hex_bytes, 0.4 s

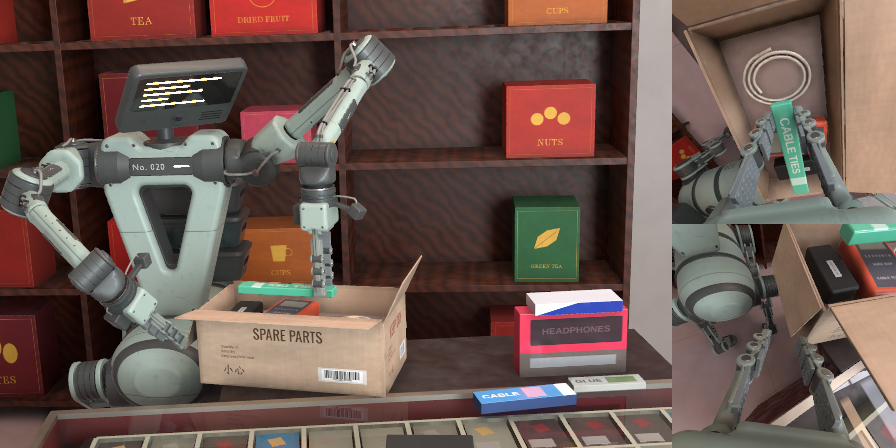R -335 591 1645, 36 71 61, 79 11 -60, 40. L -44 511 1681, 1 100 0, -27 0 -96, 29. Camera 1240, -1 23 97, 100 4 0

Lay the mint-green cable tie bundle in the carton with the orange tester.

8048029668147F6811A8080280096D8077E77FECC9
